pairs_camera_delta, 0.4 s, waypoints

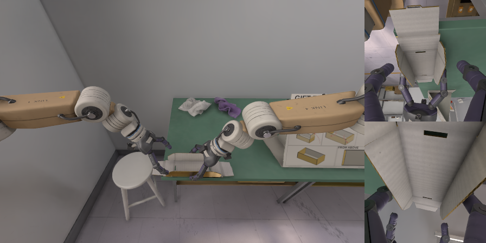R 40 177 498, -50 59 63, -2 72 -69, 84, tips 0 -52 148, 0 49 148. L -59 144 483, 57 66 49, 2 -61 79, 100, tips 0 58 146, 0 -58 146. Base. Camera 466, 0 -79 -61

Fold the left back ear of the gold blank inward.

R: position x=+0 y=+3 z=+0 rotation rx=-2.0 ry=+0.3 rz=+0.0 grip=-18 thumb thumb_x=+0 thumb_y=+6 thumb_z=-1 index index_x=+0 index_y=-11 index_z=-1 | L: position x=+1 y=+6 z=-6 grip=+1 thumb thumb_x=+0 thumb_y=+1 thumb_z=+0 index index_x=+0 index_y=-1 index_z=+0 | base forward=+0 left=+0 turn_left=+0.0
